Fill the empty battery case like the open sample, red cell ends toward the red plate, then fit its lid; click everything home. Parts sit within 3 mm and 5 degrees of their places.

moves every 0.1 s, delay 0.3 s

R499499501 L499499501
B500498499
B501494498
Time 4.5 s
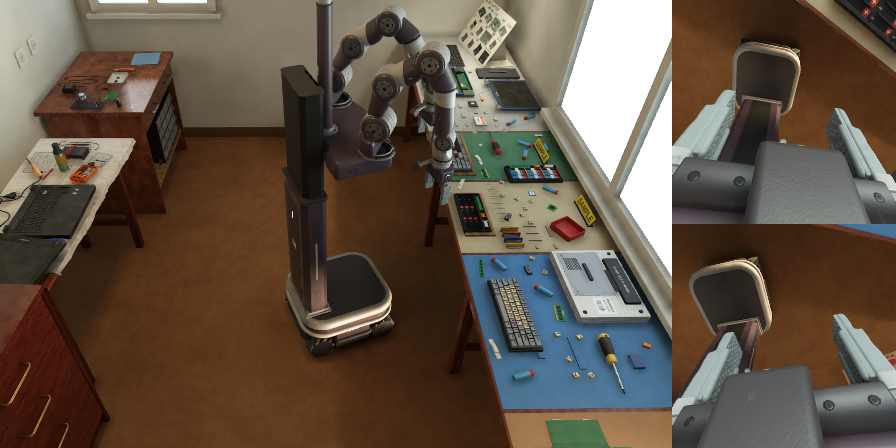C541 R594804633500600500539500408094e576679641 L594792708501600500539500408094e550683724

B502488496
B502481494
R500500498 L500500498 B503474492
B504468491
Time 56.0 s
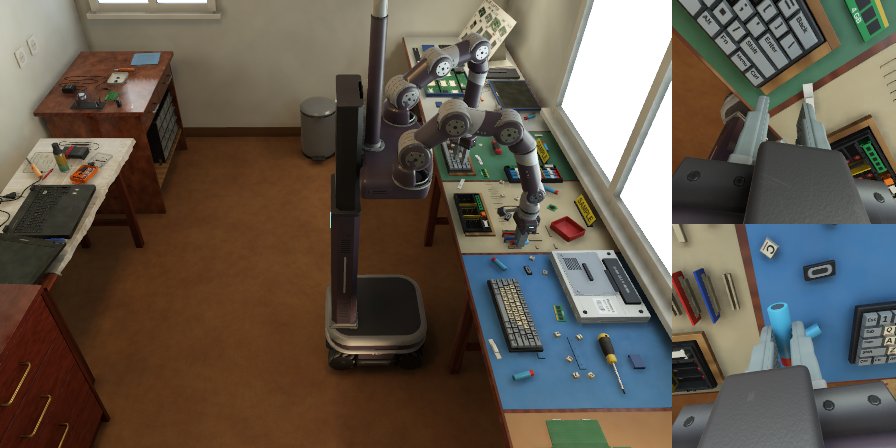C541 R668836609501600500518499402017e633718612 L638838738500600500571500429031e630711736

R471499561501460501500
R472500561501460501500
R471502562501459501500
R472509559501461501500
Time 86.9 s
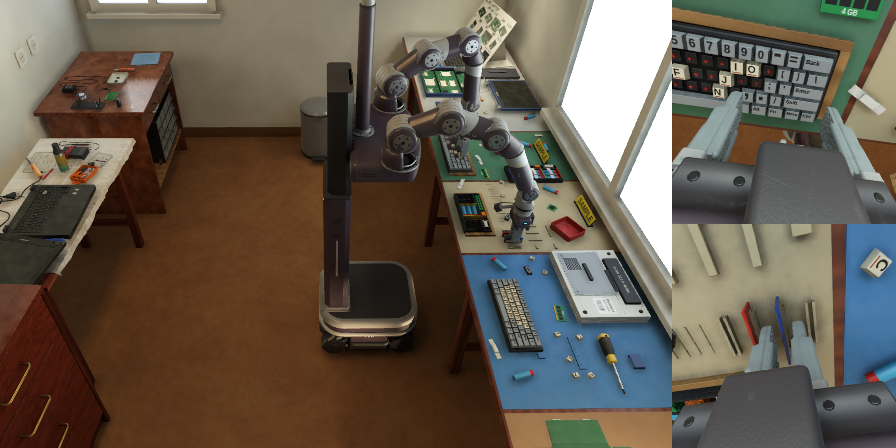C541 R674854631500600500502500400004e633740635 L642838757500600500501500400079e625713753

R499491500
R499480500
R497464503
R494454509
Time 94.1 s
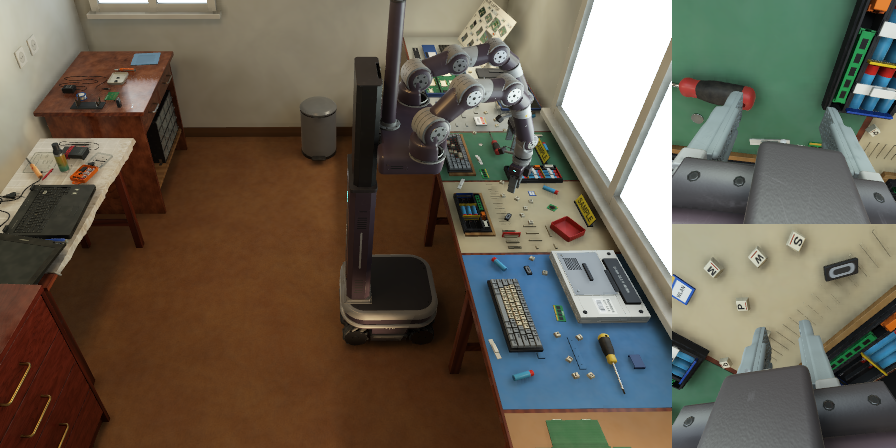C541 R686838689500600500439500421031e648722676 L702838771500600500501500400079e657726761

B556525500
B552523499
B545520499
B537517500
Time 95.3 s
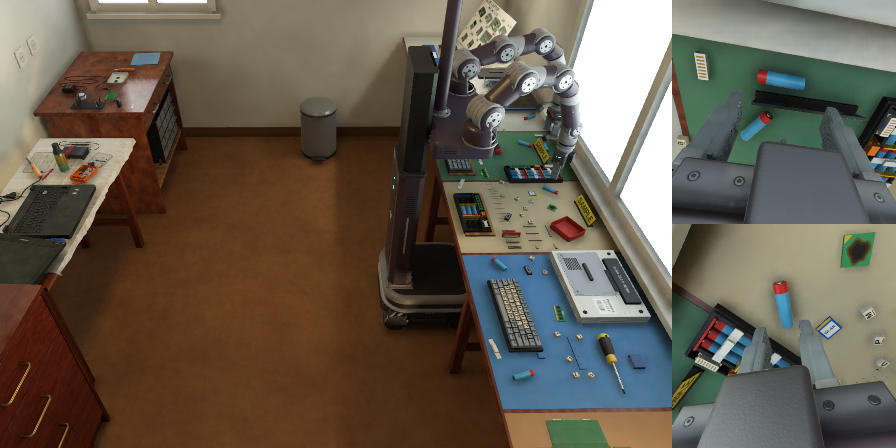C541 R732838711500600500439500421031e697721699 L748838793500600500501500400079e706725785

hold
hold
hold
L500504501
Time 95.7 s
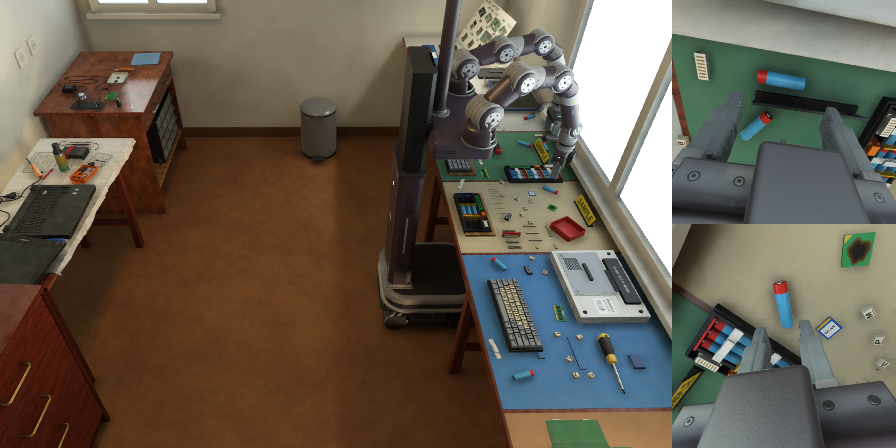C541 R733838711500600500439500421031e697721699 L749838793500600500501500400079e706726785

L501511502
L501518503500501500500
L500521502
L499523501
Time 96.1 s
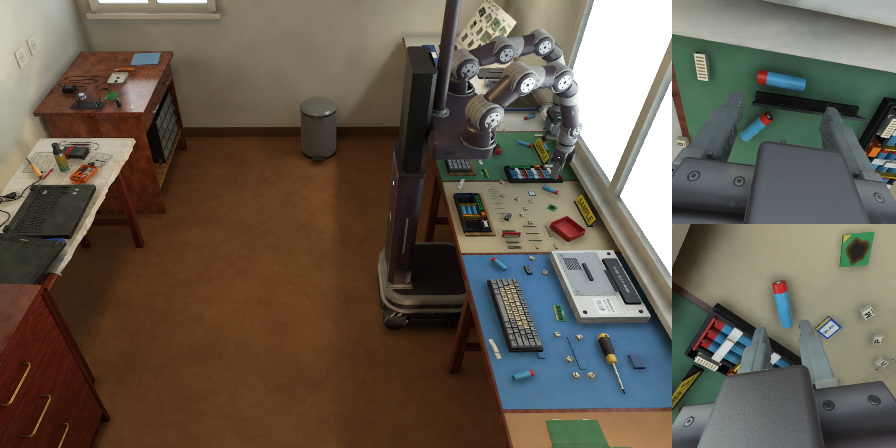C541 R732838711500600500439500421031e697721699 L749839793500600500501500400079e706727785

L499522500
L499518500
L499513499
L499506499
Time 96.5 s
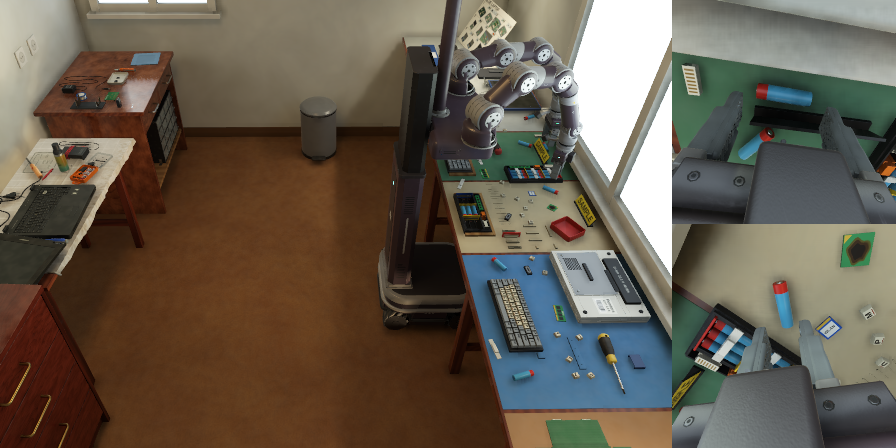C541 R733838711500600500439500421031e697721699 L749849794499600500500500400079e707735786

hold
hold
hold
hold
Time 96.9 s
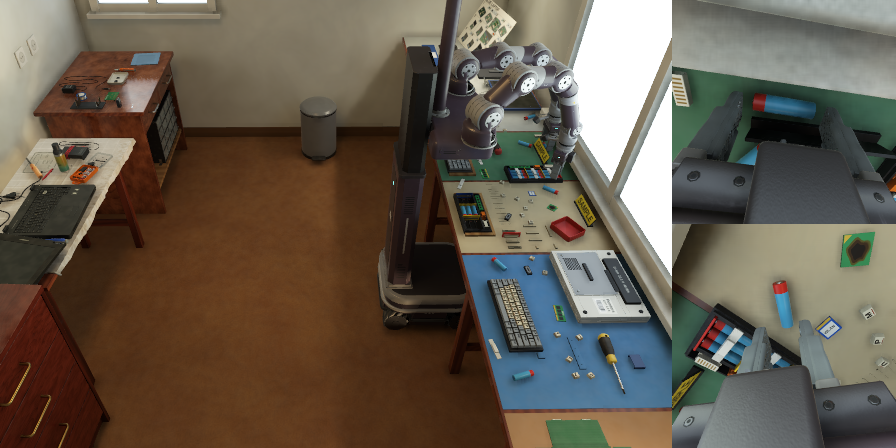C541 R733838711500600500439500421031e697721699 L749854794500600500500500400079e708741786

L500506500
L500512499
L499511499
L500504499
hold
L499499500
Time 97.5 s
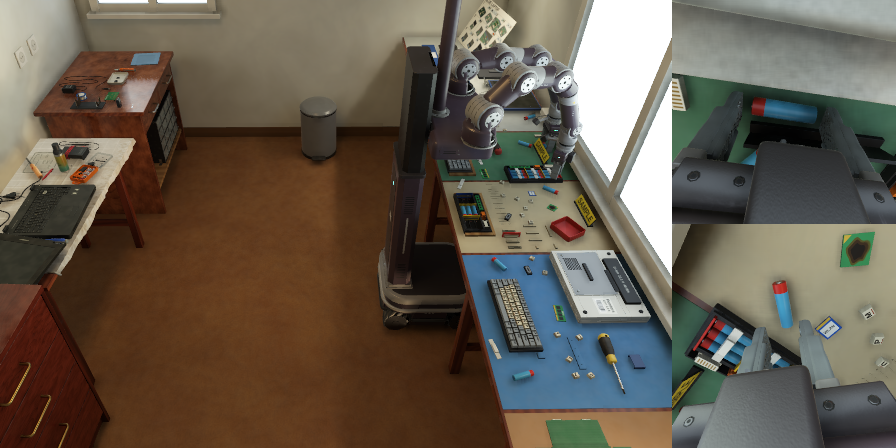C541 R732838711500600500439500421031e697721699 L749856794499600500500500400079e708744786

L499499500500500499460
L499499499500500500460
L499499499500500500460
L499499499500500500490
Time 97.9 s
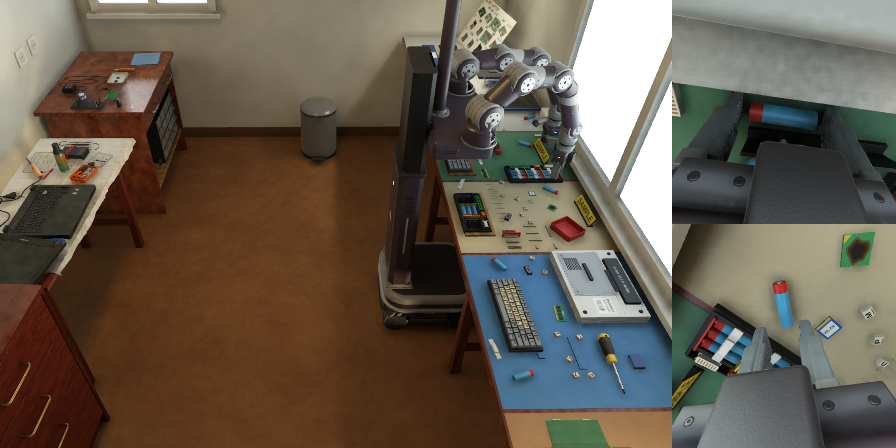C541 R732838711500600500439500421031e697721699 L749858794500600500500500400079e708745786

L499498500500500500490
L499491500500500500490
L499483500
L499477499
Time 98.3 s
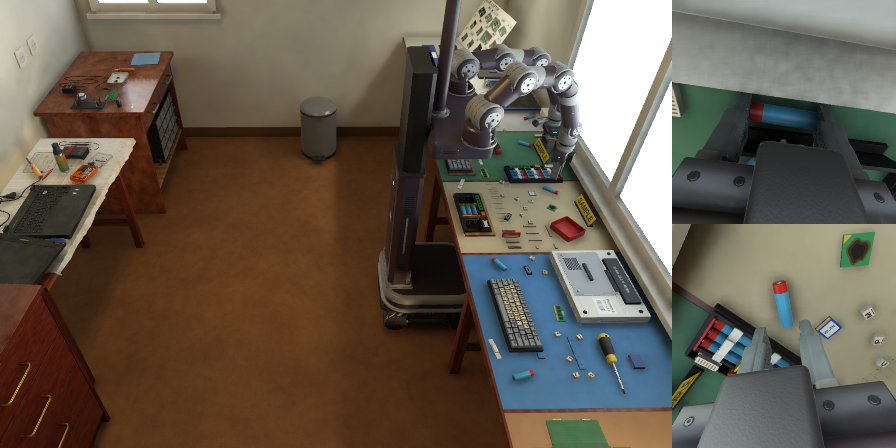C541 R732838711500600500439500421031e697721699 L749858794500600500500500400064e708745786

L497473501
L490474512
L481478524
L475486532
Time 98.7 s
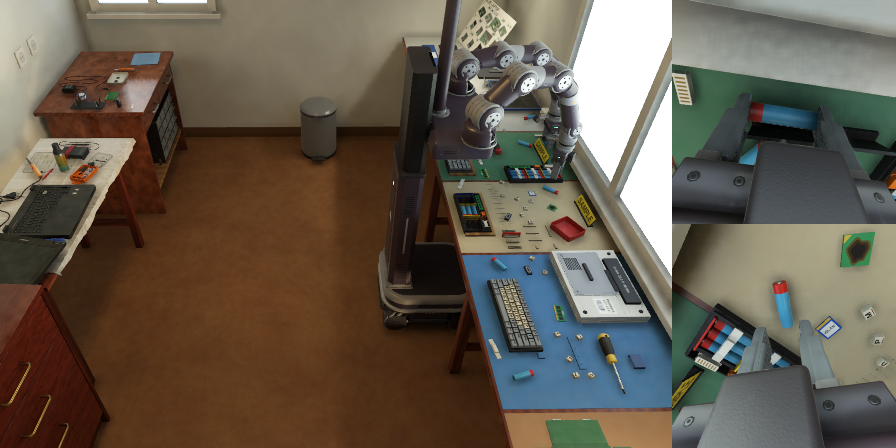C541 R733838711500600500439500421031e697721699 L749851794500600500500500400064e708740786

L473494536
L472501537
L473507536
L477515530
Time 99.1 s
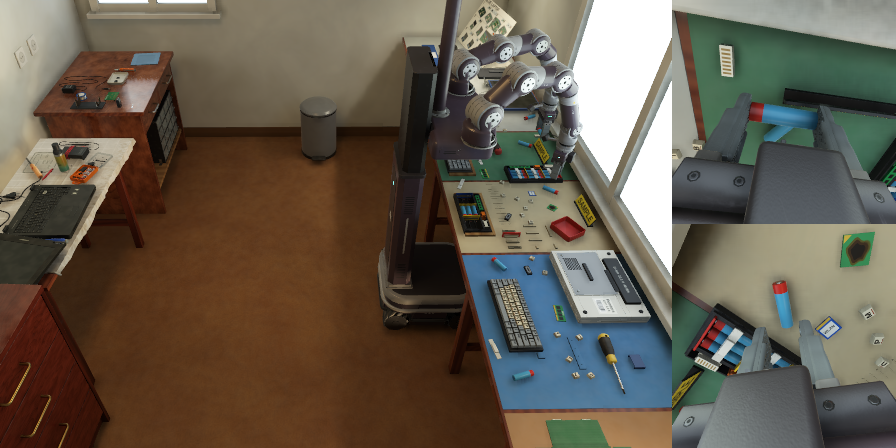C541 R732838711500600500439500421031e697721699 L741844805500600500500500400064e704729792

L482522522
L490520512
L495515504
L498510500
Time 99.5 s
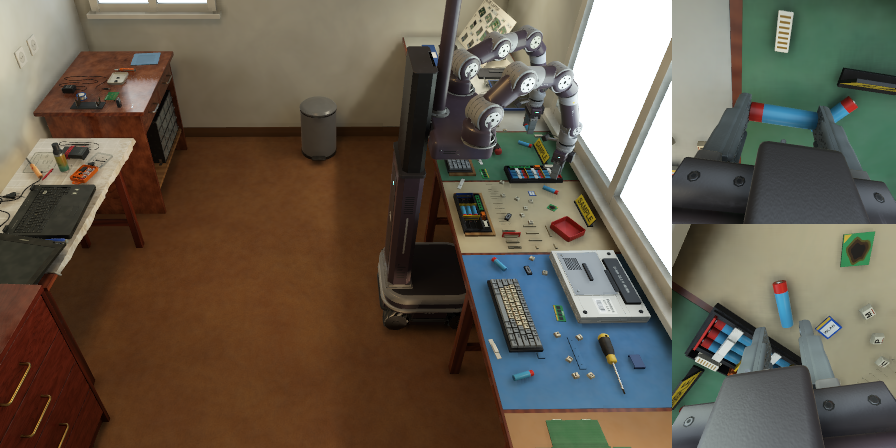C541 R732838711500600500439500421031e697721699 L731848819500600499500499400064e700730803

L499509499
L499508499
L499506499
L499503499
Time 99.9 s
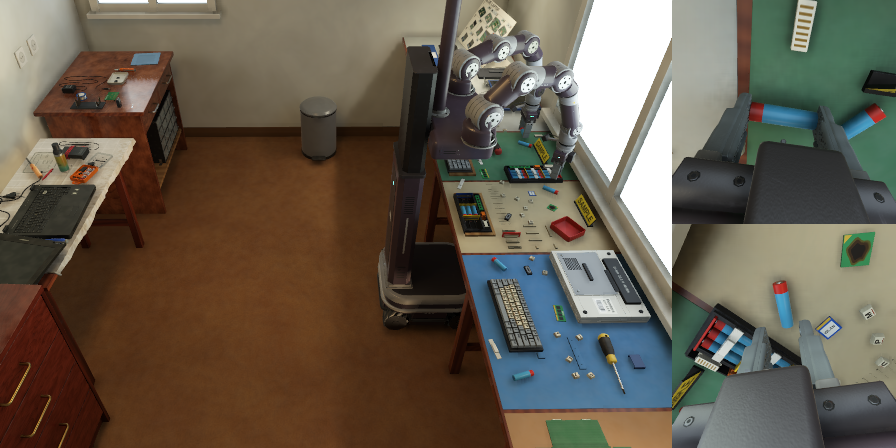C541 R733838711500600500439500421031e697721699 L729855821499600500500500400064e699736806

hold
hold
hold
hold
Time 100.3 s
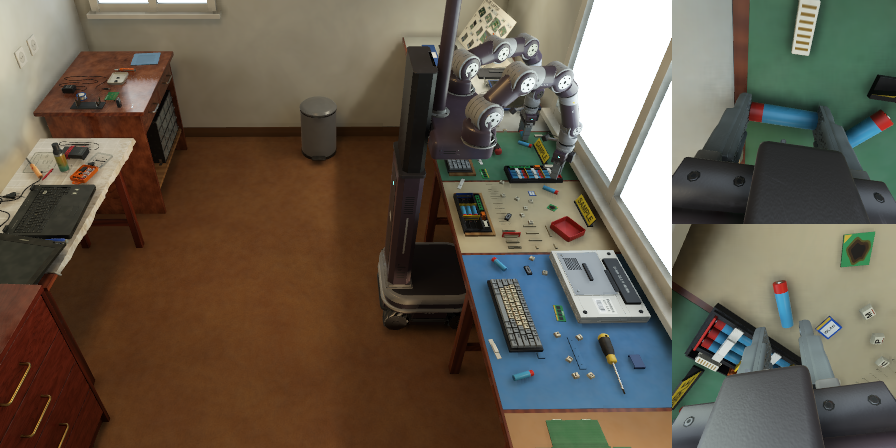C541 R733838711500600500439500421031e697721699 L729858822500600500500500400064e700739806

L499499499500500499516
hold
hold
hold
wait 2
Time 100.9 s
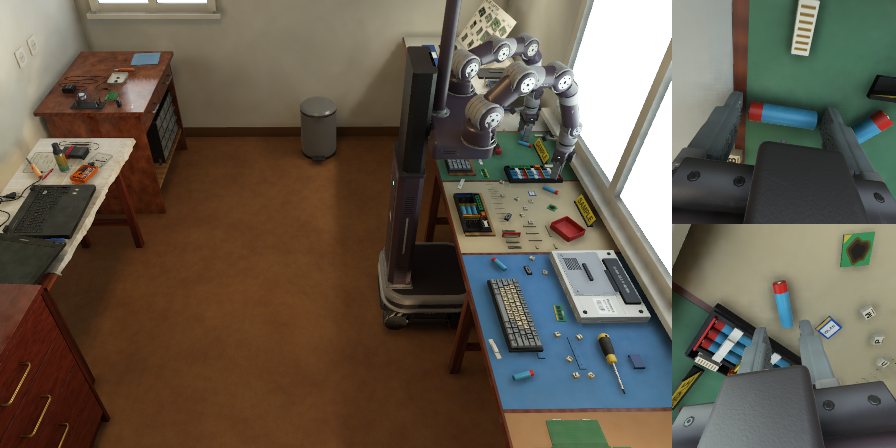C541 R732838711500600500439500421031e697721699 L729858821500600500500500400080e699739806

L500490499
L500480499500499500460
L499465499500493500460
L499457499500484500463
L499464500500470501500
L498478500500459501500
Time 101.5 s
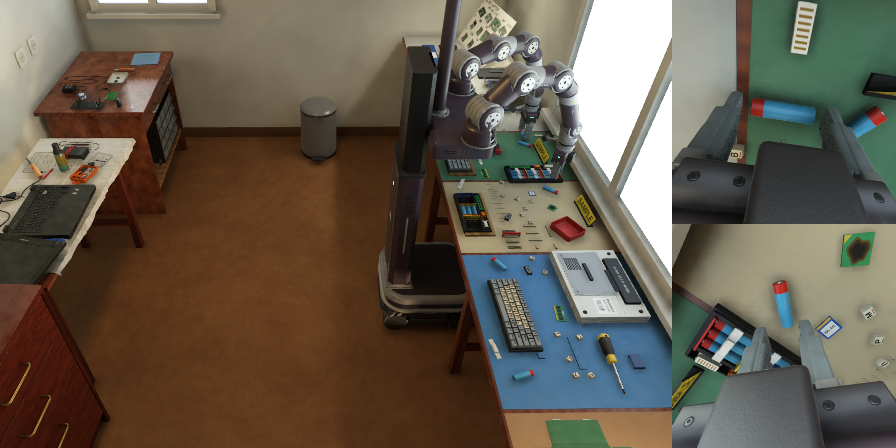C541 R733838711500600500439500421031e697721699 L730854821501600500500500400068e699736806

L498490499500454501500
L499496499500453501500
L499499499500453500500
L499500499501454500500
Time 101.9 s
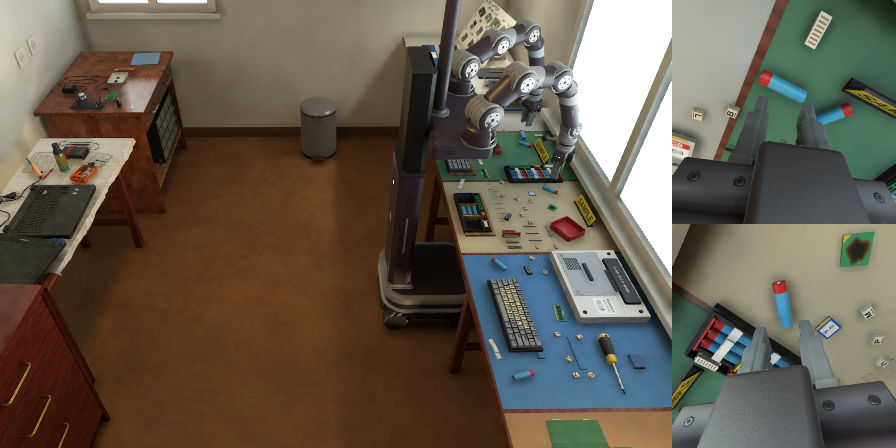C541 R732838711500600500439500421031e697721699 L729840822500600500539500408031e697723805

L499503499501455500500
L499505499500459500500
L498509499500469500500
L498510500500481500500
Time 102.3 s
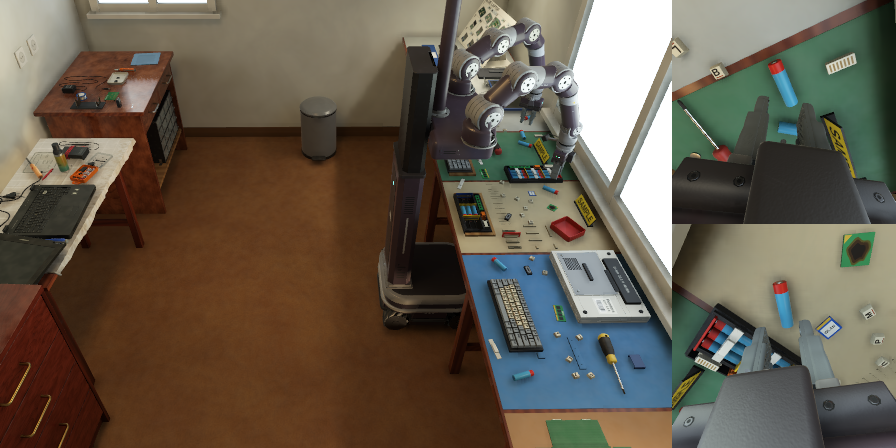C541 R733838711500600500439500421031e697721699 L729840822500600500588500453031e697723805

L499506499500491500500
L499501499
hold
hold
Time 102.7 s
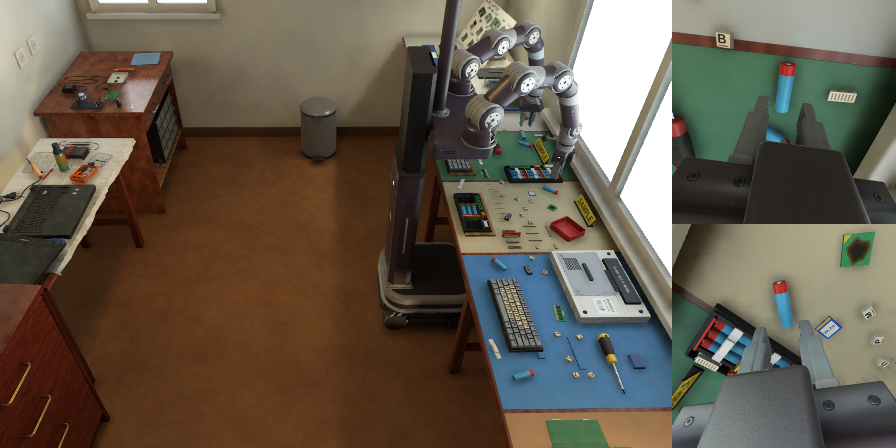C541 R732838711500600500439500421031e697721699 L729844822499600500600501497031e698726805

hold
hold
L500503500
L500509500
L499514499
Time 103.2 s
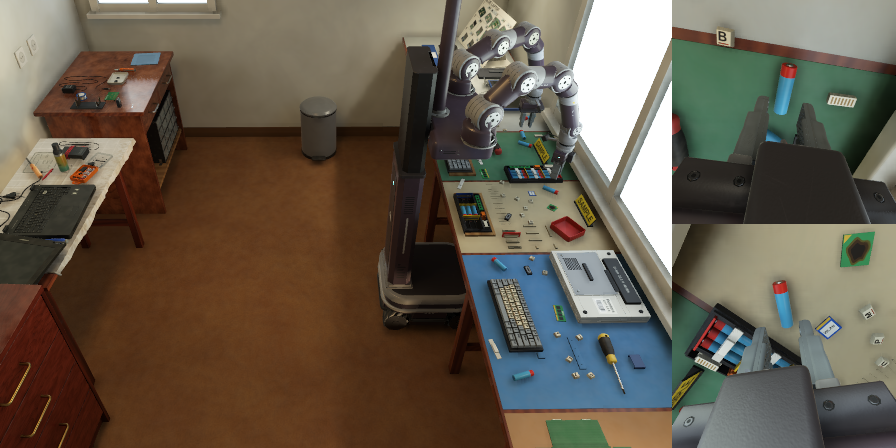C541 R732838711500600500439500421031e697721699 L729844822500600500600500500031e698727805

L499517499
L499515499
L499510500
L499504500
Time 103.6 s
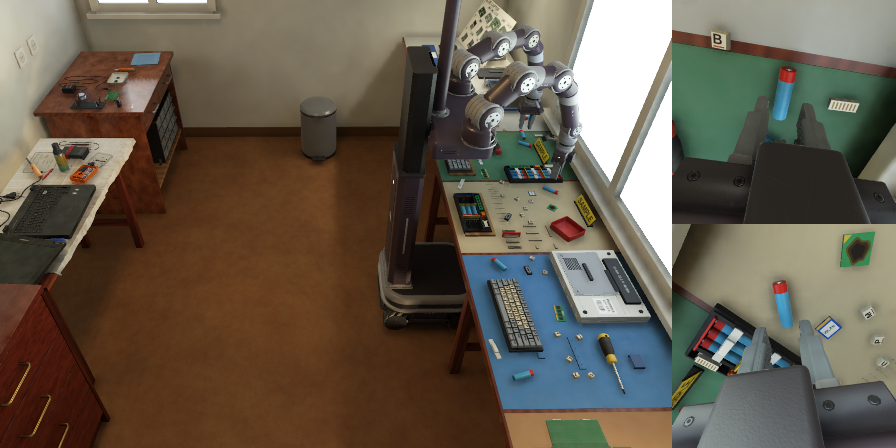C541 R732838711500600500439500421031e697721699 L729848822499600500600501500031e698730806

hold
hold
hold
hold
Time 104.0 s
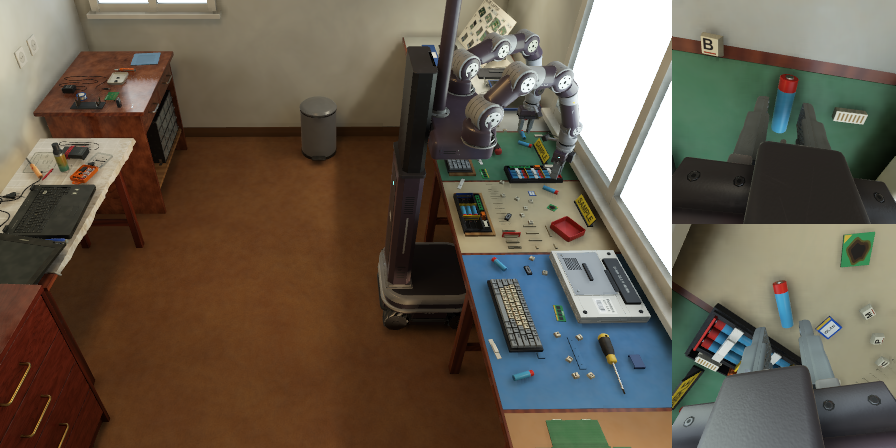C541 R733838711500600500439500421031e697721699 L729853822499600500600501500031e699735806

L500506498
L499512498
L499510498
L499504499500500499469
hold
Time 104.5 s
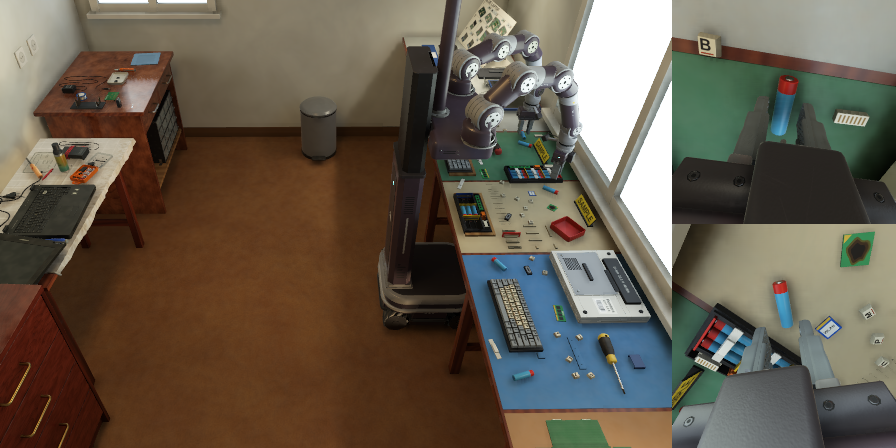C541 R732838711500600500439500421031e697721699 L729855821499600500600501500031e699736806

hold
hold
L500497500
L500489500
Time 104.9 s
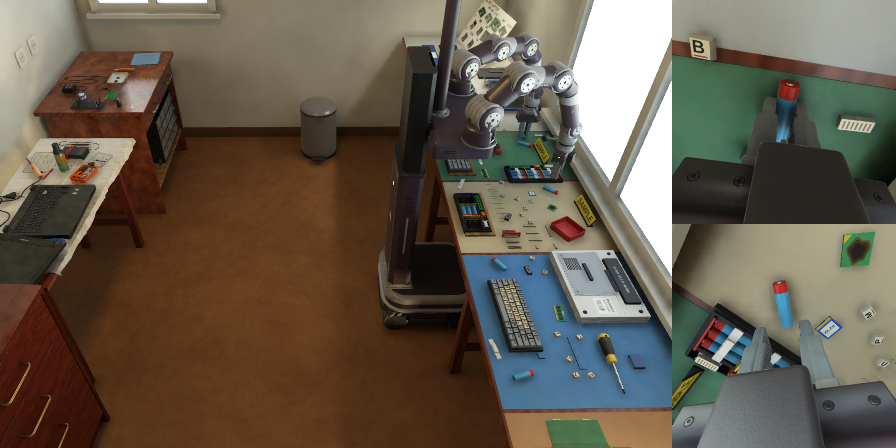C541 R732838711500600500439500421031e697721699 L729858821500600500600500500017e699739806

L499478499500501500500
L496462498500507500500
L494451496500515500500
L489458494500529500500
L485474492500542501500
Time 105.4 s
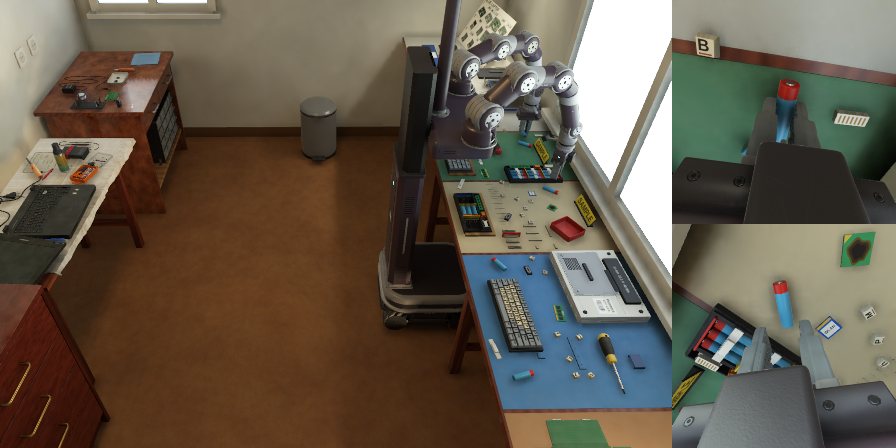C541 R733838711500600500439500421031e697721699 L729853822500600500600500499017e699735806

L483487491500548501500
L483494491500550501500
L482497491500549500500
L483498491499549500500
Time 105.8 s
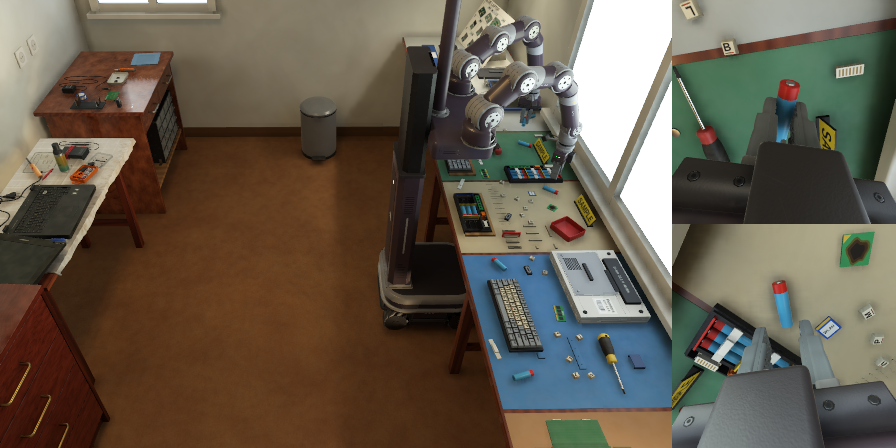C541 R732838711500600500439500421031e697721699 L725838820501600500592499461017e695719804

L483499491499549500500
L482499491500549500500
L482498491500549500500
L483498491500549500500
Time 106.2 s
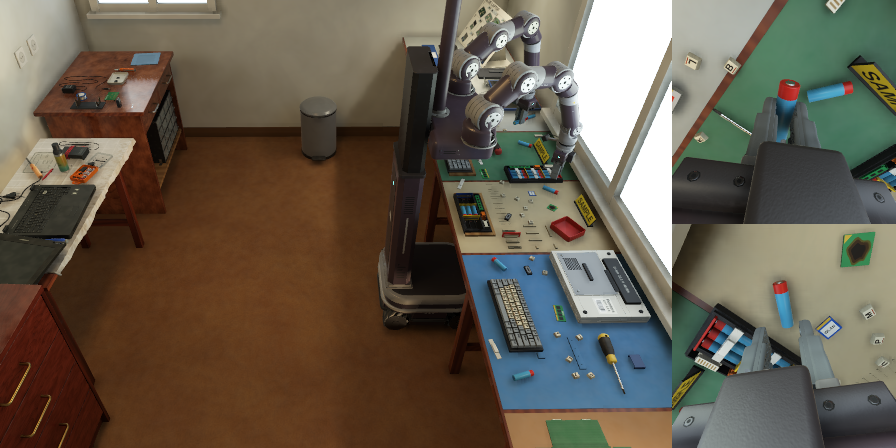C541 R733838711500600500439500421031e697721699 L718836816500600500543500410017e693715803

L483499491500549500500
L483499491500549500500
L483499491500549500500
L483499491500549500500
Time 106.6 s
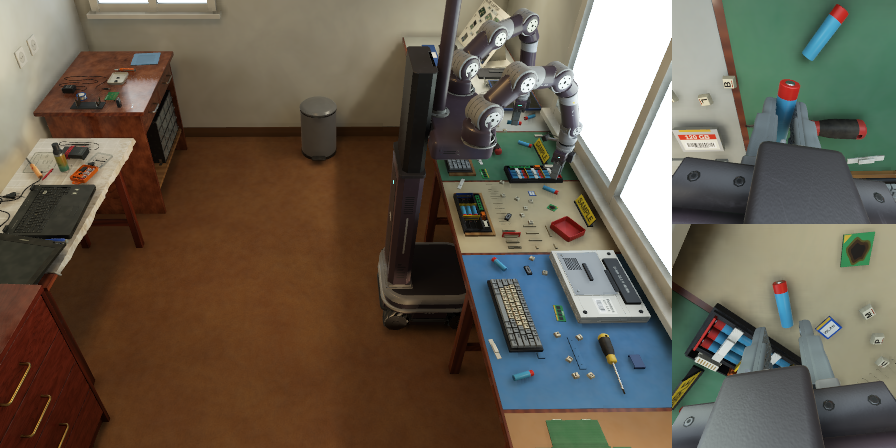C541 R732838711500600500439500421031e697721699 L711836813500600500473500404017e692712803

L483499491499548500500
L484498492499544500500
L488498494500534500500
L492499495500523500500
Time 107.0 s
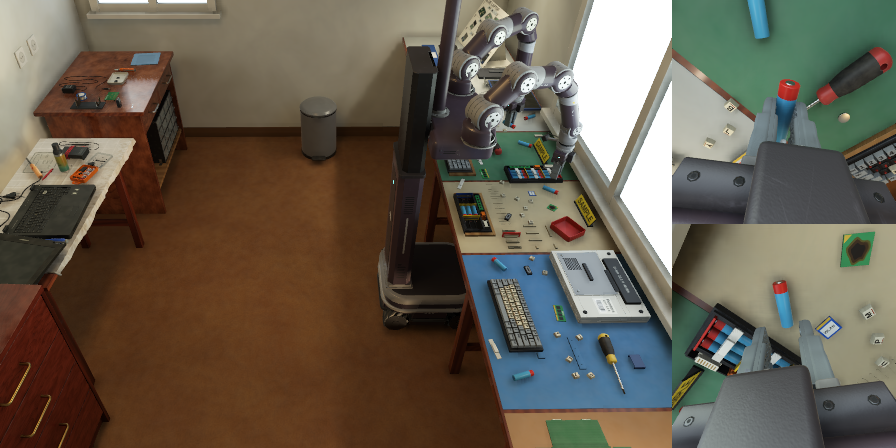C541 R732838711500600500439500421031e697721699 L705836809500600500416500445017e691711802

L495499497500511500500
hold
L499499499
L500499499500500500500
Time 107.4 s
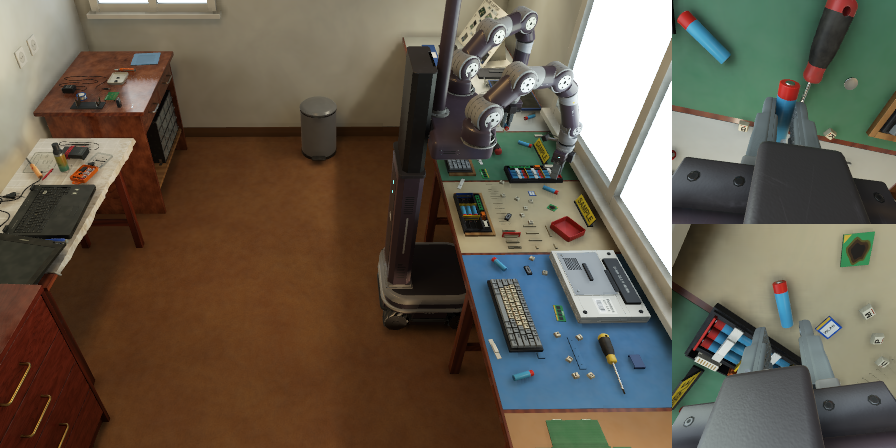C541 R732838711500600500439500421031e697721699 L700836807500600500400499493017e690710802

hold
R499500499
R499505499
R499511499
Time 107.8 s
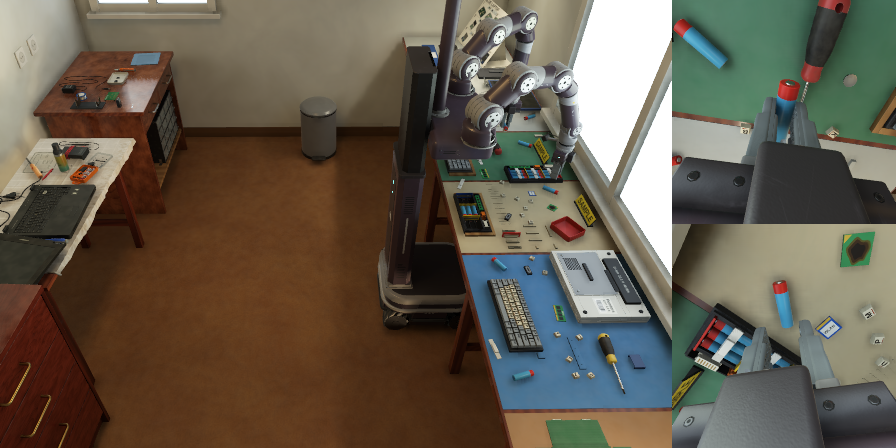C541 R732838711500600500439500421031e697721699 L699836807499600500400499496017e690710802

R500517499
R499521499 L499499499
R499523499
R499522499
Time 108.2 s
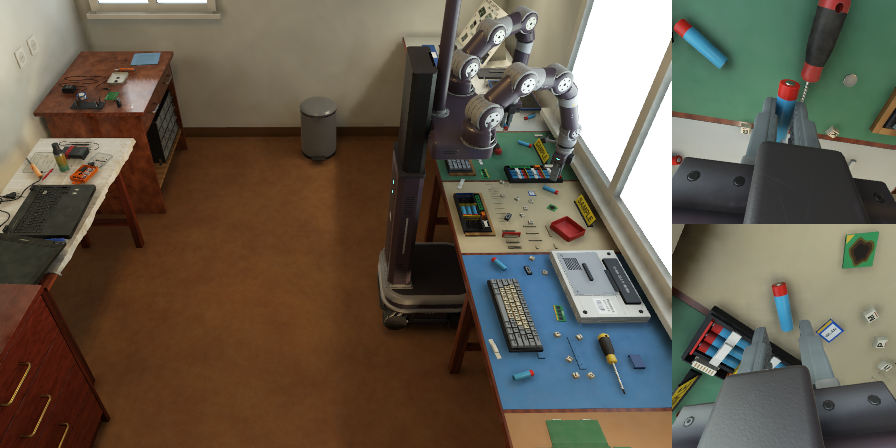C541 R732841711500600500439500421031e698723700 L699836807499600500400499496017e690710802

R499517499
R499512499
R499506499
hold
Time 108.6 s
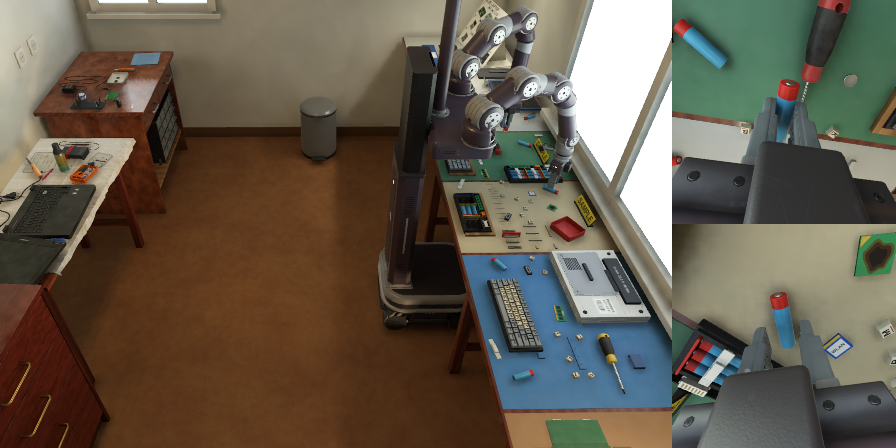C541 R732851711500600500439500421031e700732700 L699836806499600500400499496017e690710802

hold
R500506499
R501512499
R501511499
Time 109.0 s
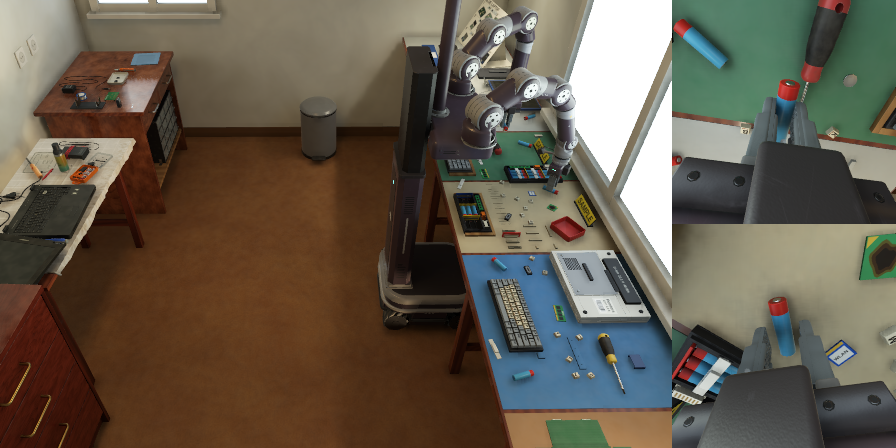C541 R732854711500600500439500421031e700735701 L699836806499600500400499496017e690710802

R500505500500500500469
hold
hold
hold
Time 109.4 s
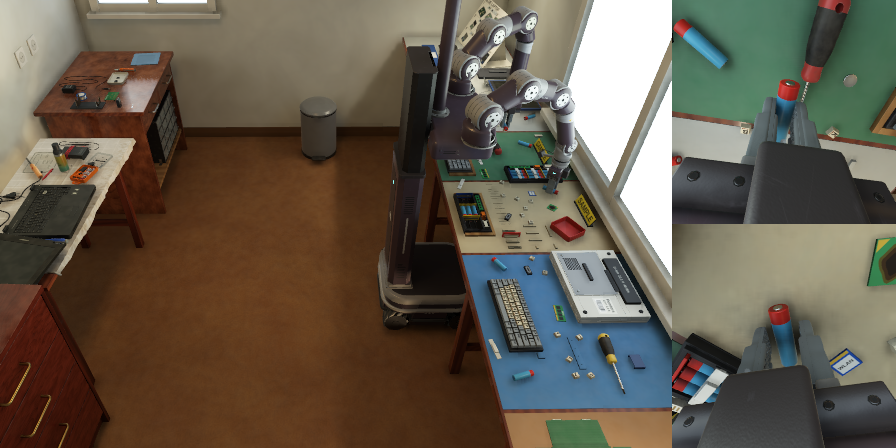C541 R733858711500600500439500421031e701739701 L699836806499600500400499496017e690710802

R499498499 L499499498
R499491499 L501499490
R499481498 L502498479
R499466496500502500500 L505498462
R496455490500505500500 L507499447
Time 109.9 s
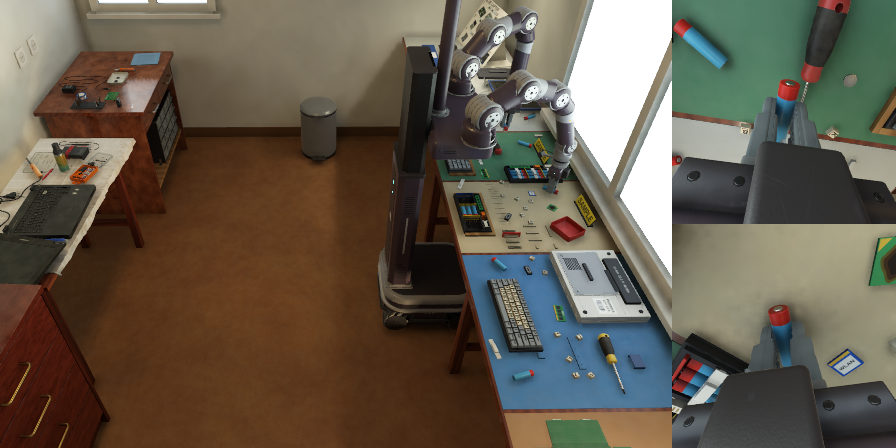C541 R733858711500600500439500421017e701739701 L699836806499600500400499496017e690710802

R490458474500512500500 L508499438
R484469457500520500500 L509498436
R480483446500526501500 L510498436500501500500
R478492442500528501500 L512498436
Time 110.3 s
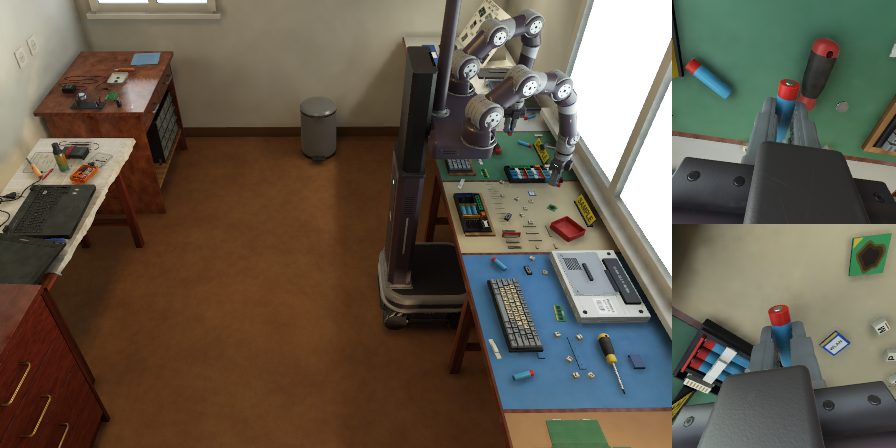C541 R732845710501600500436500423017e699727699 L702836792499600500400499496017e694710790

R478497442499528501500 L513498436
R479499443499528500500 L513498436
R479500444499527500500 L512498437
R479500448499526500500 L512498441500500499500
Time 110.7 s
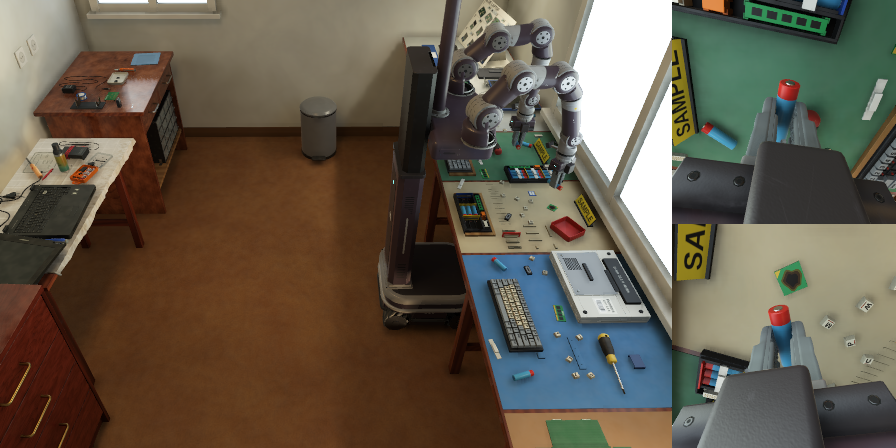C541 R725837689501600501414501448017e696715686 L705837765500600500400500497017e698710765

R484499461499520501500 L508498454
R490499475499513500500 L504499470
R495499488499506500500 L502499486
hold
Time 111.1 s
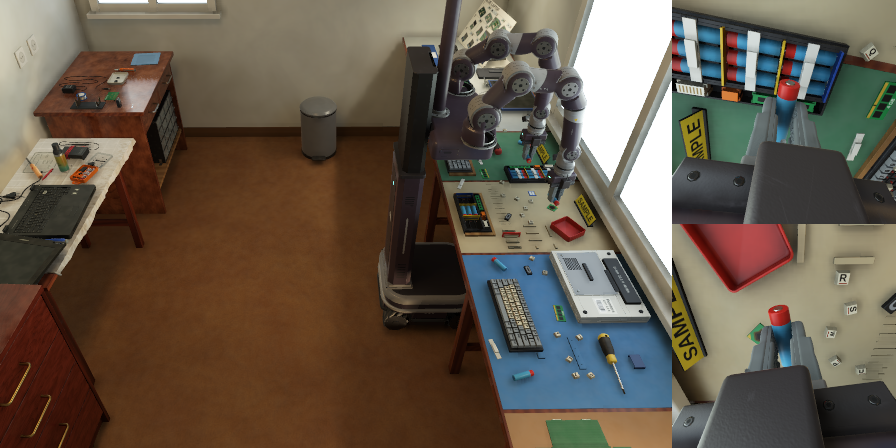C541 R716837666501600500401501485017e694713670 L710836739500600501400500497017e696711744

hold
hold
hold
hold
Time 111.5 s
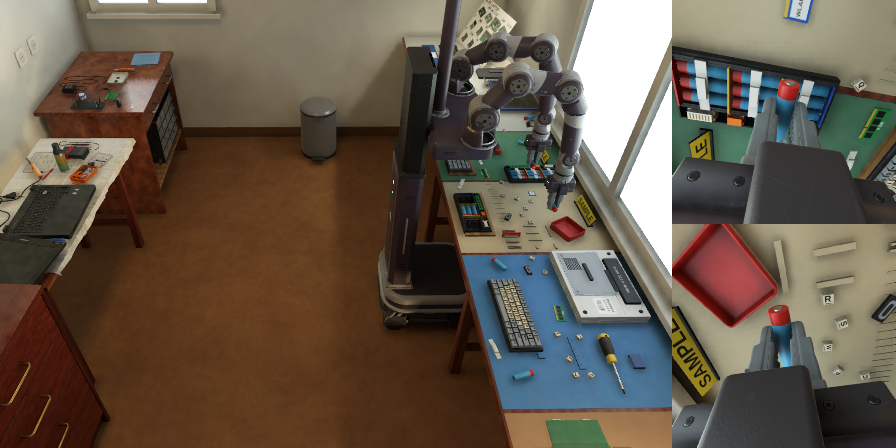C541 R714836659500600500400500496017e693712665 L712836730500600500400500497017e694712739

hold
L499499502
hold
hold
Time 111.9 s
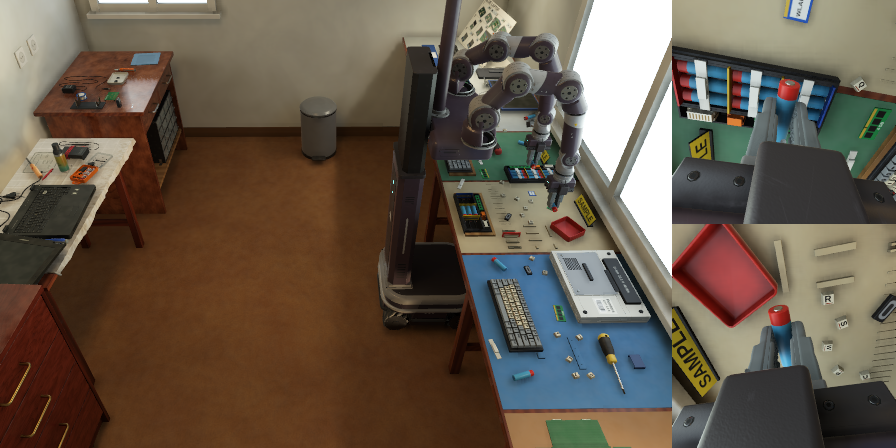C541 R714837659500600500400500496017e693712665 L712836730500600500400500497017e694712739

hold
B498499500
B491495500
B481490500
B471485500
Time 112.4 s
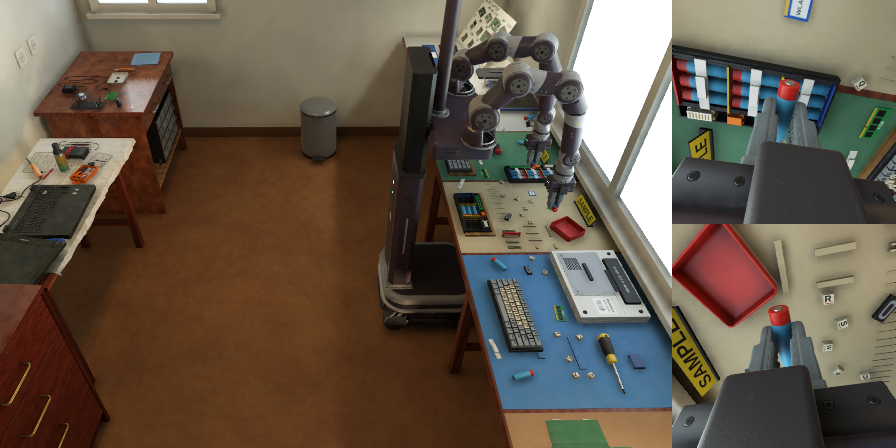C541 R714837660500600500400500496017e693712665 L712836731500600500400500497017e694712739

B462481499
B453477499
B447473499
B443471499
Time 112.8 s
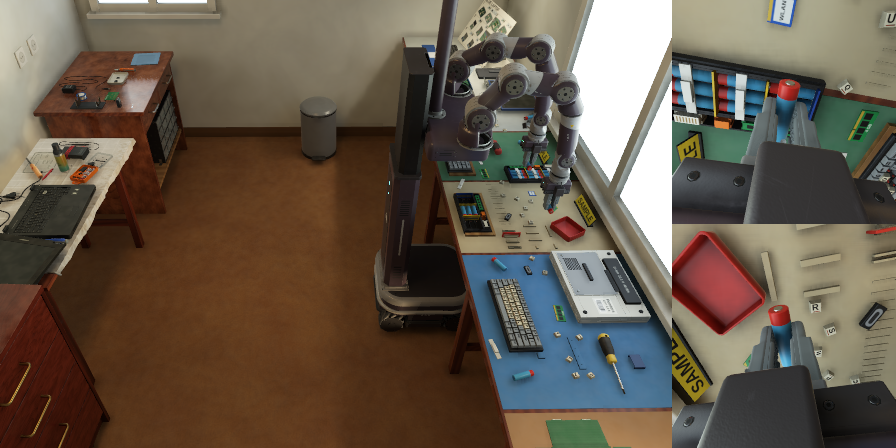C541 R707837656500600499400500496017e686712661 L705836727500600500400500497017e687711735

B441470499
B439469499
R499499501 B440469499
B441470499
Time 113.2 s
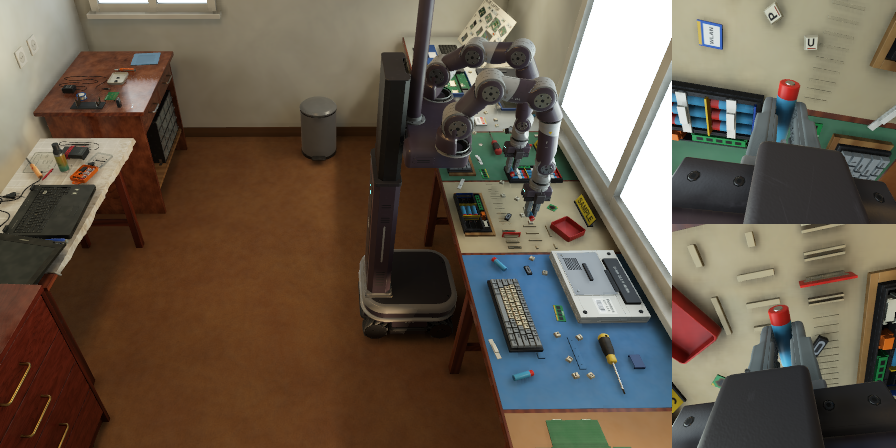C541 R685836644500600499400500497017e665712649 L683836715500600500400500497017e666712723

B446473499
L500500501 B452476500
B460480500
B469484499
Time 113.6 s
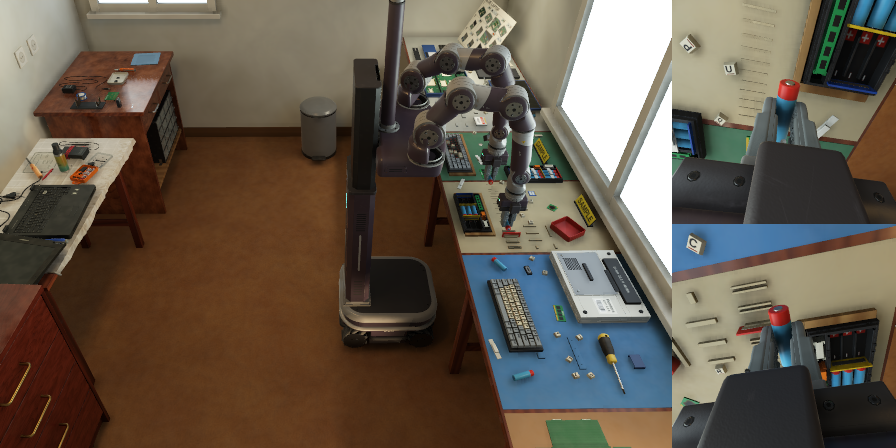C541 R660836630500600500400500497017e640712635 L658836701500600500400500497017e641712710

B478488499
B488493500
hold
hold
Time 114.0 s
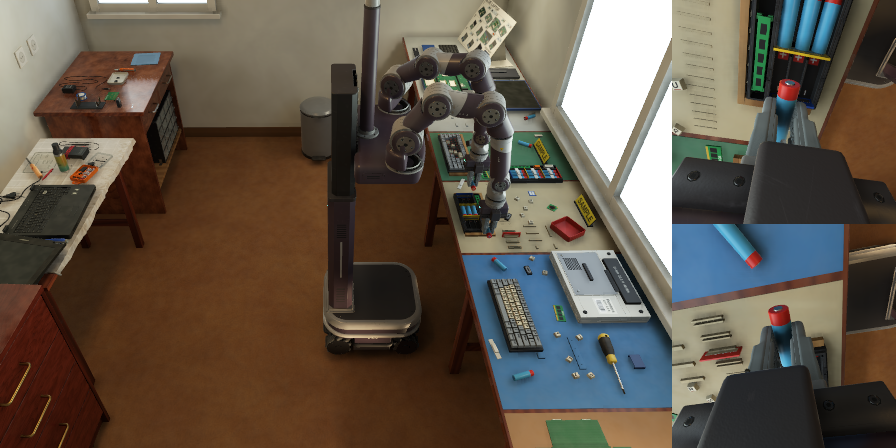C541 R642836620501600500400501497017e623712626 L641836691500600500400500497017e624712700

hold
hold
hold
hold
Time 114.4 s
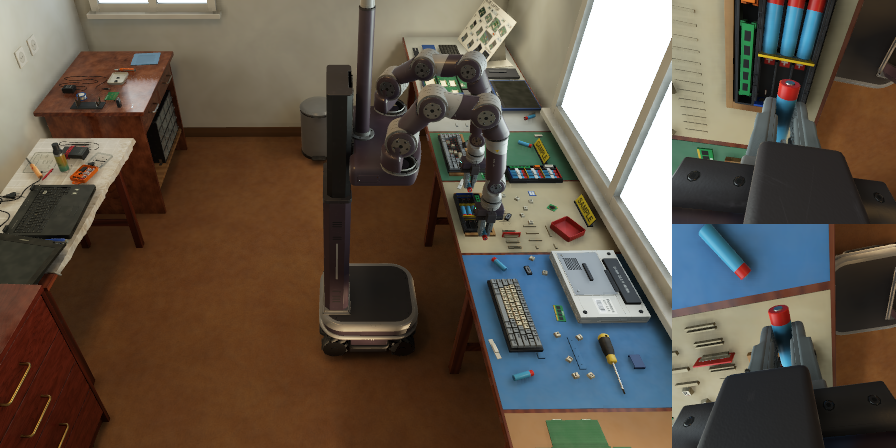C541 R640837619500600500400500497017e620712624 L638836690500600500400500497017e621712698

hold
hold
R506499502 L500504502
R513499502 L500511502
